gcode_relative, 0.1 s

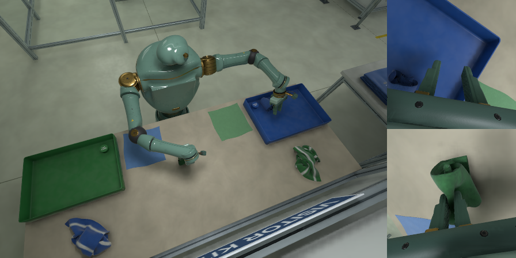R 533 -51 78, -31 1 -95, 95 -2 -31, 10. L 478 585 175, 40 13 -91, 33 -94 1, 36. Base. Camera 857 -163 1094, -42 19 -89, 34 94 4

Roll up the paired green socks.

T1 G91 G1 X5.3 Y0.0 Z-2.1 A0.0 B1.3 C0.1 S7.3
